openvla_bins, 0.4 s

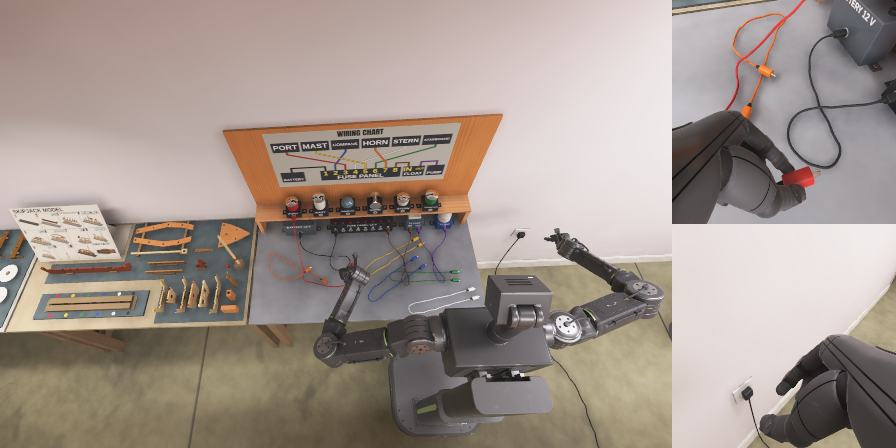R 945 60 1561, -28 0 96, 92 -30 26, 12, tips 13 22 105, 13 57 106, 5 36 62, -9 33 56, -18 33 50. L 67 193 1551, 39 -12 91, 88 -26 -41, 3, tips 13 -27 105, 13 -50 106, 5 -36 56, -8 -35 50, -18 -34 45. Base. Camera 1538, -6 -50 -87

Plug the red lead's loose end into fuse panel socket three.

128 128 128 128 128 128 37 128 128 128 128 128 128 128 128 128 128 128 128 128 128 128 128 78 166 128 128 128 0 129 124 127 129 131 127 128 127 127 128 127 127 128 128 127 128 128 128
